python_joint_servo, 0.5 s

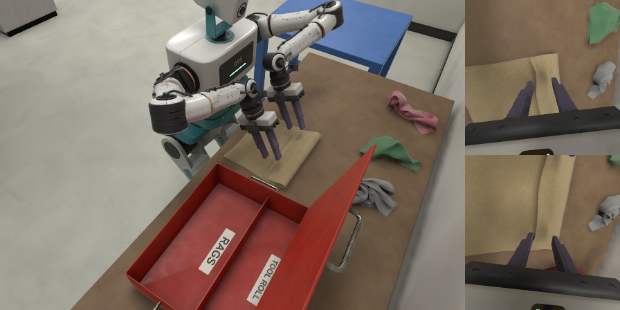R joints 126 42 -115 139 80 -72 6, 399 -145 68, 46 1 -89, 89 2 46, 44. L joints 112 18 -98 127 79 -86 20, 396 33 68, 47 1 -88, 88 2 47, 44. Torso joints 286. Base. Camera 704 -803 904, -38 53 -76, 81 59 1
right.servo_j([2.207, 0.730, -2.007, 2.425, 1.389, -1.253, 0.111])
right.gripper.move(0.044)
left.servo_j([1.949, 0.320, -1.719, 2.208, 1.374, -1.496, 0.351])
left.gripper.move(0.044)
torso.move(0.286)
base.move(0.000, 0.000, 0.000)

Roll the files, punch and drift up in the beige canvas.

right.servo_j([2.243, 0.751, -1.926, 2.392, 1.675, -1.304, -0.011])
left.servo_j([1.952, 0.342, -1.615, 2.177, 1.607, -1.524, 0.278])
